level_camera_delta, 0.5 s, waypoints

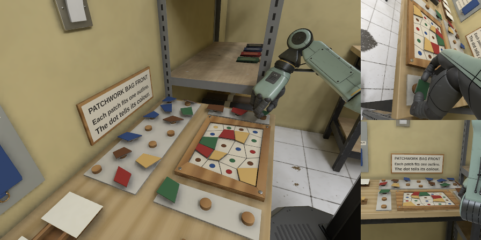R 295 373 624, -2 98 18, -81 9 -58, 16, tips 22 31 129, 24 79 130, 8 52 82, -13 49 73. Base. Camera 384, -2 53 85, 100 4 0

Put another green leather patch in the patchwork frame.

R463481485500528500485t501508497i501493498m500501494r500502495 B500500500
